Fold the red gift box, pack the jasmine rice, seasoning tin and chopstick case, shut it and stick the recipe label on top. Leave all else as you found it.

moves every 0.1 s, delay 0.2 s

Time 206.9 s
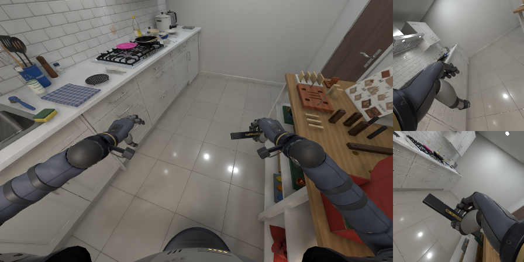C548 R560606343492588546485453587022t516527624i522563625m504563625r488562621l472560609e617606244 L438606343508588546484547413081t515501624i521405625m504406625r488405622l473404607e368586248 E500548

B564500499
Rr501496499 B567500500
B570500500
B571500499
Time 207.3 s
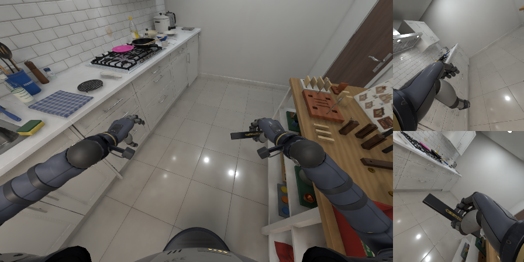C548 R560606342492588546485453587022t516527624i522563625m504563625r488562621l472560609e617606243 L438606343508588546484547413081t515501624i521405625m504406625r488405622l473404607e368586248 E500548

B572500499
B572500499
B571500500
B568500500
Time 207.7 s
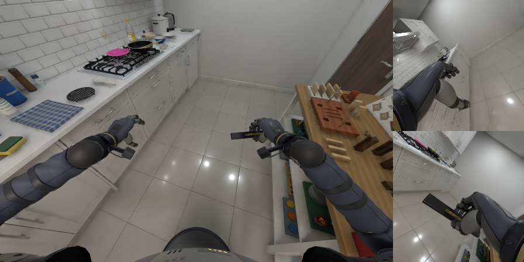C548 R560606342492588546485453587022t516527624i522563625m505563625r488563622l472560609e617606243 L438606343508588546484547413081t515501624i521405625m504406625r488405622l473404607e368586248 E500548

B565500499
B562500499
B557500499
B552500500
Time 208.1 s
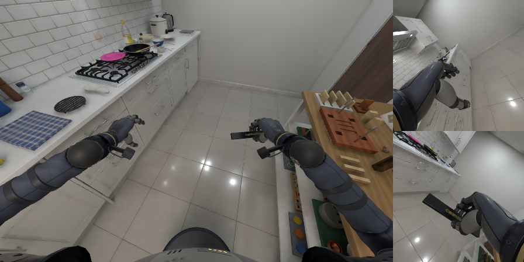C548 R560606342492588546485453587022t516527624i522563625m505563625r488563622l472560609e617606243 L438606343508588546484547413081t515501624i521405625m504406625r488405622l473404607e368586247 E500548

B546500500
B540500500
B533500500
B525500500
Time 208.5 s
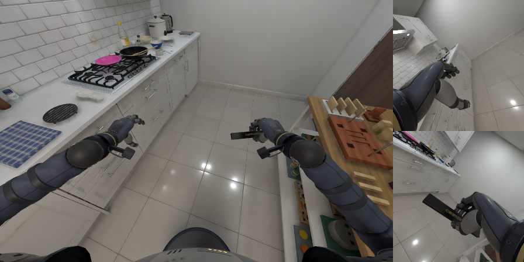C548 R560606342492588546485453587022t516527624i522563625m505563625r488563622l472560609e617606242 L438606342508588546484547413081t515501624i521405625m504406625r488405622l473404607e368586247 E500548

B517500500
B510500500
B503500499
B500500495
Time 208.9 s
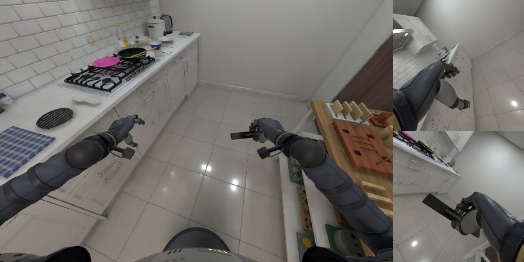C548 R560606342492588546485453587022t516527624i522563625m505563625r488563622l472560609e617606242 L438606342508588546484547413081t515501624i521405625m504406625r488405622l473404607e368586247 E500548

B499500489
B500500483
B500500477
L501500501 B500500472
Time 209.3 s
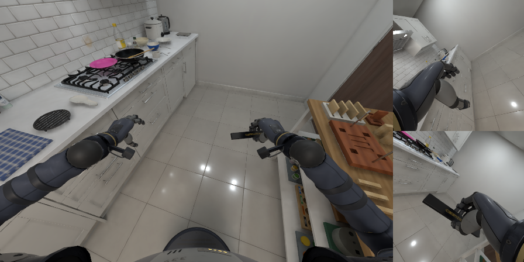C548 R560606342492588546485453587022t516527624i522563625m505563625r488563622l472560609e618606243 L438606343509588546484547413081t515501624i521405625m504406625r488405622l473404607e368586248 E500548

R501500499 B500500466
B500500461
B500500456
B500500451
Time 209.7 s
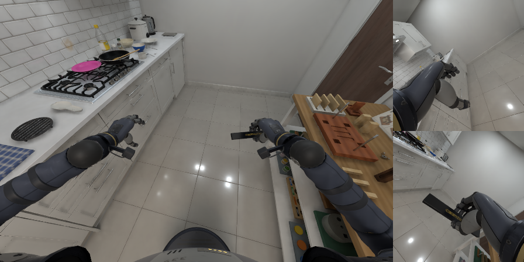C548 R560606342492588546485453587022t516527624i522563625m505563625r488563622l472560609e618605243 L438606343508588546484547413081t515501624i521405625m504406625r488405622l473404607e368586248 E500548

B500500446
R501500500 L501500500 B500500441
B500500437
B500500433
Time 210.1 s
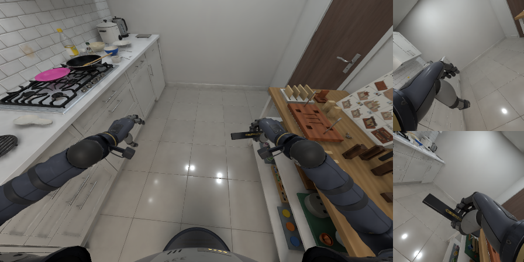C548 R560606342492588546485453587022t516527624i522563625m505563625r488563622l472560609e618605242 L438606343508588546484547413081t515501624i521405625m504406625r488405622l473404607e368586248 E500548

B500500430
B500500427
B500500424
B500500421
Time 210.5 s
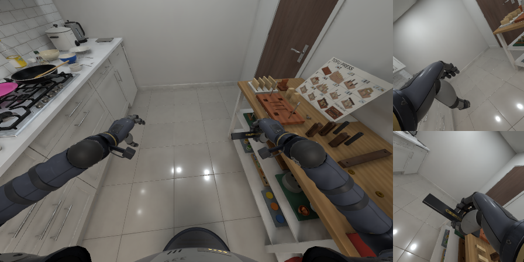C548 R561606342492588546485453587022t516527624i522563625m505563625r488563622l472560609e618605242 L438606343508588546484547413081t515501624i521405625m504406625r488405622l473404607e368587248 E500548

L501499500 B500500419
B500500417
B500500415
L500500500 B500500414
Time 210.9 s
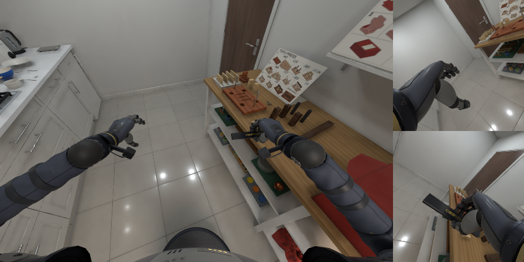C548 R560606342492588546485453587022t516527624i522563625m505563625r488563622l472560609e618605242 L439606343508588546484547413081t515501624i521405625m504406625r488405622l473404607e368587248 E500548

B500500414
R501500499 B500500414
B500500414
B500500414
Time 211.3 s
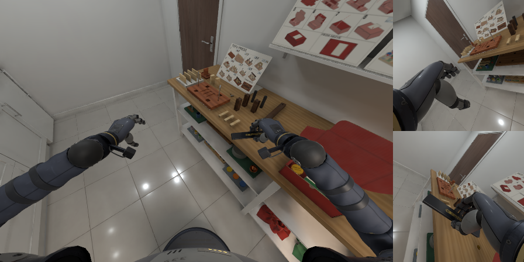C548 R561606342492588546485453587022t516527624i522563625m505563625r488563622l472560609e618605242 L439606343508588546484547413081t515501624i521405625m504406625r488405622l473404607e369587248 E500548

R500499500 B500500415
Rt503533487r500496499 B500500416
B500500418
B500500421
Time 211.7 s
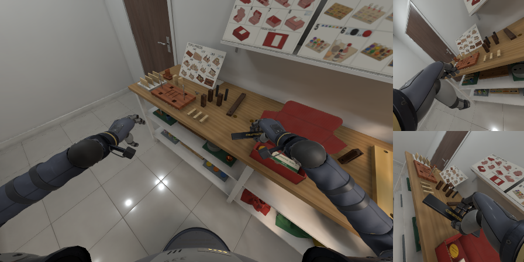C548 R561606342492588546485453587022t516527624i522563625m505563625r488562622l472560609e618605242 L439606343508588546484547413081t515501624i521405625m504406625r488405622l473404607e369587248 E500548

B500500424
B500500426
B500500429
R499500500 B500500433
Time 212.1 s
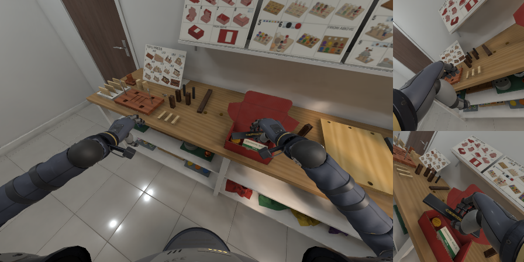C548 R561606342492588546485453587022t517527624i522563625m505563625r488562622l472560609e618605242 L439606343508588546484547413081t515501624i521405625m504406625r488405622l473404607e368587248 E500548

B500500438
L499500499 B500500442
B500500446
B500500451
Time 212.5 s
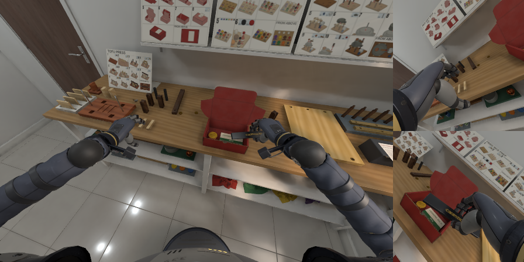C548 R560606342492588546485453587022t517527624i522563625m505563625r488562622l472560609e618605242 L439606343508588546484547413081t515501624i521405625m504406625r488405622l473404607e368587248 E500548

B500500456
B500500461
R499500500 L499500500 B500500466
B500500472
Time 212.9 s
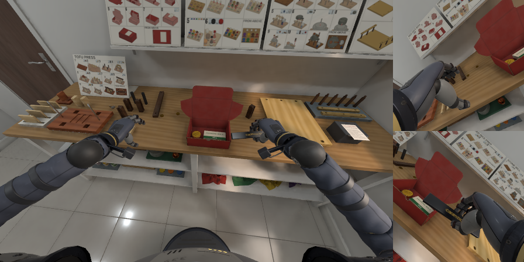C548 R560606342492588546485453587022t517527624i522563625m505563625r488562622l472560609e618605242 L438606343508588546484547413081t515501624i521405625m504406625r488405622l473404607e368587248 E500548

B500500478
B500500484
R499499500 L499500499 B500500490
B501500495
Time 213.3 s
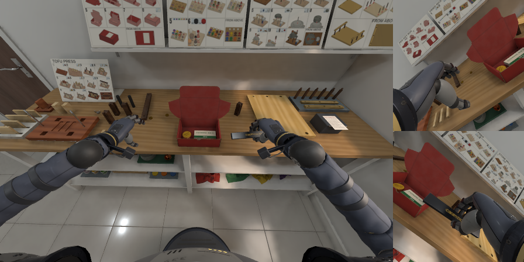C548 R560606342492588546485453587022t517527624i522563625m505563625r488562622l472560609e617605243 L438606343508588546484547413081t515501624i521405625m504406625r488405622l473404607e368586248 E500548

B508500499
B521500500
B535500500
R500503506 B542500500
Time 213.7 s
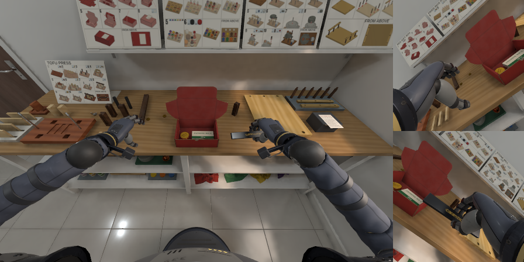C548 R560605343492588547485453587022t517527624i522563625m505563625r488562622l472560609e618606245 L438605343508588547484548413081t515501624i521405625m504406625r488405622l473404607e368586250 E500548

B539500501
B526500501
hold
hold
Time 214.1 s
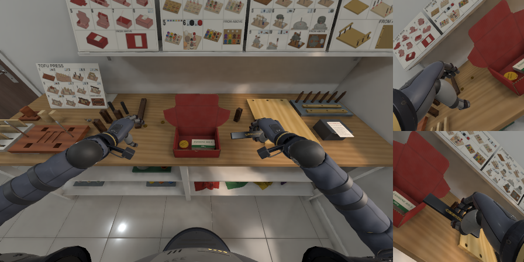C548 R560607342492589545485454588022t517527624i522563625m505563625r488562622l472560609e617605240 L438607342508589545484546413081t515501624i521405625m504406625r488405622l473404607e368586245 E500548

hold
hold
hold
hold
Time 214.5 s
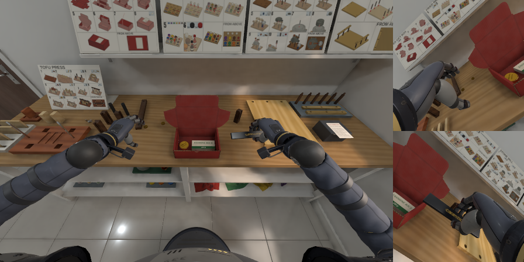C548 R560606343492588546485453587022t517527624i522563625m505563625r488562622l472560609e617606244 L438605343508588547484547413081t515501624i521405625m504406625r488405622l473404607e368586249 E500548

hold
hold
R476501503495502499500
R451503509489503499500
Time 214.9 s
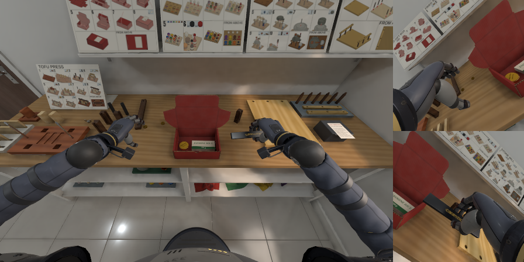C548 R560606343492588546485453587022t517527624i522563625m505563625r488562622l472560609e617606243 L438606343508588546484547413081t515501624i521405625m504406625r488405622l473404607e368586248 E500548

R439502513486503498500
R439502511486503498500
R440501508487503498500
R442501507487503498500
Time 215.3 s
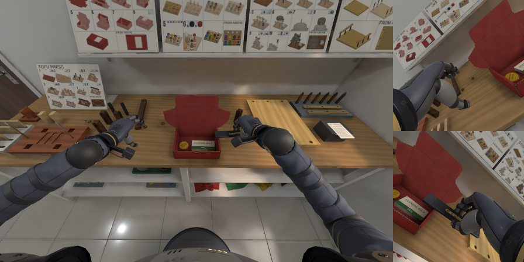C548 R537608346496595529489470595022t517527624i522563625m505563625r488562622l472560609e597614269 L438606342508588546484547413081t515501624i521405625m504406625r488405622l473404607e368586247 E500548

R443502509487503498500
R443504511487503499500e448486539
R447510514488502499500t501533487r500496499e465477536
R457517517491502499500e481473531
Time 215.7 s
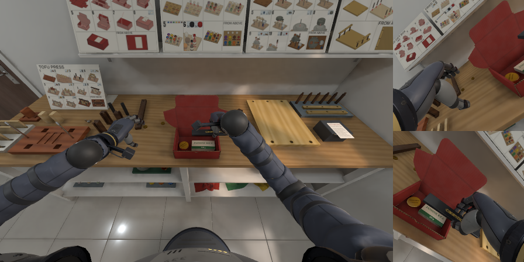C548 R512609349499599510493490599022t517527624i522563625m505563625r488562622l472560609e571612289 L438606343508588546484547413081t515501624i521405625m504406625r488405622l473404607e368586248 E500548

R475526521494501499500e498476522
R490533524e506485511
R499537521e507498499
R501538515500501502500e504508493
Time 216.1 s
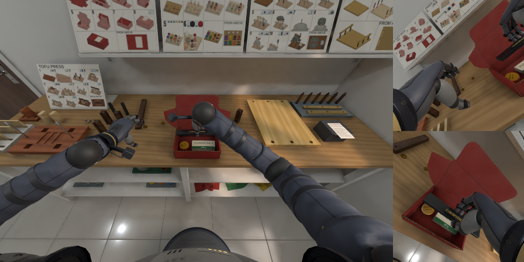C548 R500620358502600500495500600022t516527624i522563625m505563625r488562622l472560609e567602300 L438606343508588546484547413081t515501624i521405625m504406625r488405622l473404607e368586248 E500548

R501537508
R501535503501500501500
R501534500
R502532499
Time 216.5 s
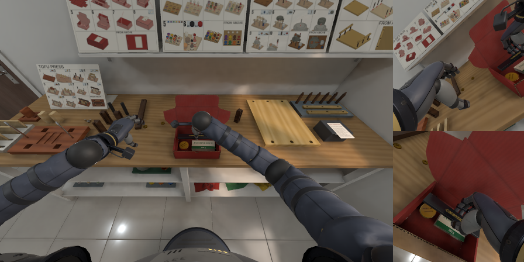C548 R499635362500600500495500600022t516527624i522563625m505563625r488562622l472560609e568606296 L438606342508588546484547413081t515501624i521405625m504406625r488405622l473404607e368586248 E500548

R502525500
R500517500
R499508500
R500503499
